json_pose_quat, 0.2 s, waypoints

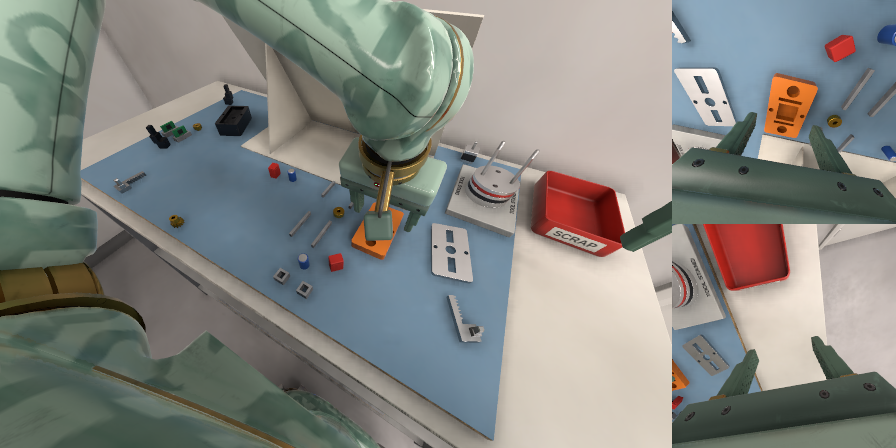R 509 -221 123, 0 0 -100, 1 -100 0, 74. L 459 89 59, 25 0 -97, -3 100 0, 74. Base. Head 30 52. Camera 221 38 327, 53 31 -79, 50 -86 0
{"right": {"position": [0.509, -0.221, 0.123], "rotation": [0.001, 1.000, 0.006, 0.000], "gripper": 0.074}, "left": {"position": [0.459, 0.089, 0.059], "rotation": [0.127, -0.016, 0.992, 0.000], "gripper": 0.074}, "base": [0.000, 0.000, 0.000], "head": [0.526, 0.907]}

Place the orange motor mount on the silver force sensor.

{"right": {"position": [0.508, -0.221, 0.123], "rotation": [0.002, 1.000, 0.006, 0.002], "gripper": 0.075}, "left": {"position": [0.455, 0.091, 0.055], "rotation": [0.123, -0.016, 0.992, 0.002]}}
